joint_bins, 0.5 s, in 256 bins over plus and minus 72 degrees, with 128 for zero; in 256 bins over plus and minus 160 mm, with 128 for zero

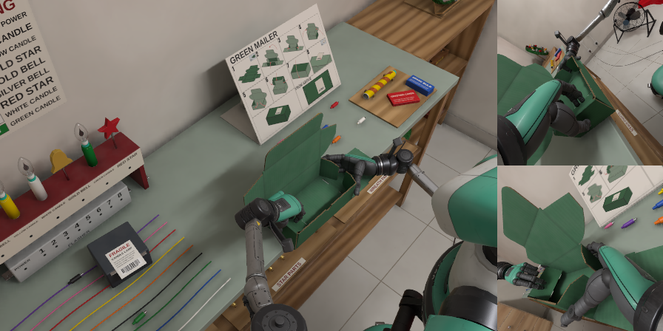R joints -5 12 29 102 100 -64 6, 453 -282 51, 24 97 -9, 97 -25 -2, 96, tips 15 -29 114, 21 123 113, 4 121 116, -13 119 114, -27 113 96. L joints 98 23 -105 80 -45 47 102, 495 -71 67, 9 -19 -98, 35 93 -15, 36, tips 15 -20 124, 23 -72 125, 6 -70 125, -10 -40 64, -22 -39 58. Torso joints 220. Base. Camera 221 587 1142, 33 -55 -76, -86 -51 0

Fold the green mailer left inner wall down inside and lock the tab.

128 128 128 128 128 128 128 255 128 128 128 128 128 128 128 128 128 128 128 128 128 128 128 116 131 136 121 136 133 111 65 128 124 127 128 131 128 128 131 128 128 127 128 129 128 127 128 128 128 128
